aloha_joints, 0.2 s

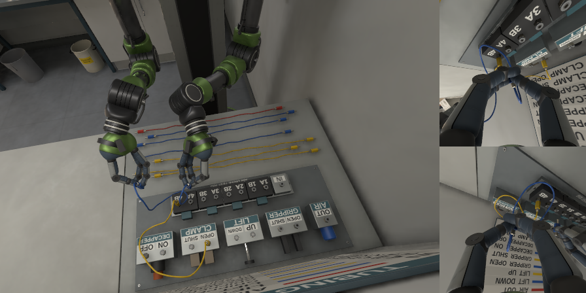R joints 0 -6 126 149 58 73, 580 -245 164, 68 15 -72, -46 85 -26, 0, tips 0 -4 141, 12 -6 142, -12 13 147. L joints -41 11 101 128 67 96, 597 -95 136, 60 -34 -72, 69 67 26, 0, tips 0 5 142, 12 4 141, -12 -12 146. Torso joints 629. Base. Camera 813 -20 707, -48 4 -87, 17 98 -5
[-0.714, 0.186, 1.761, 2.236, 1.174, 1.684, 0.00, 0.000, 0.005, 0.142, 0.012, 0.004, 0.141, -0.012, -0.012, 0.146, -0.009, -0.112, 2.191, 2.605, 1.019, 1.277, 0.00, 0.000, -0.004, 0.141, 0.012, -0.006, 0.142, -0.012, 0.013, 0.147, 0.629, 0.000, 0.000, 0.000]

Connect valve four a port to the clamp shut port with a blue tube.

[-0.701, 0.240, 1.646, 2.221, 1.120, 1.733, 0.00, 0.000, -0.024, 0.121, 0.012, 0.020, 0.130, -0.012, 0.019, 0.128, -0.006, -0.063, 2.137, 2.605, 1.008, 1.285, 0.00, 0.000, 0.012, 0.132, 0.012, -0.015, 0.136, -0.012, -0.010, 0.136, 0.629, 0.000, 0.000, 0.000]
